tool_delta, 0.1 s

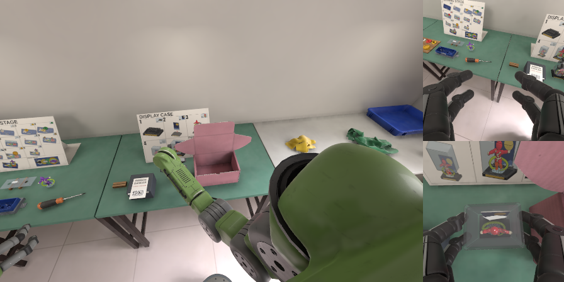R -200 744 551, -6 86 50, 99 -2 16, 77, tips 18 -47 146, 18 46 146, -18 47 147, -18 -46 146. L -512 480 119, -34 58 74, 91 0 42, 65, tips 19 41 147, 18 -41 147, -18 -41 147, -18 41 147. Base. Head -37 45. Camera 845, 0 71 71, 100 0 0

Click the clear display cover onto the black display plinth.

R495498505498499499485t500541489i500441478m500441478r500559477 L500500500500500500501t500500500i500500500m500500500r500500500 B500500500 E501500
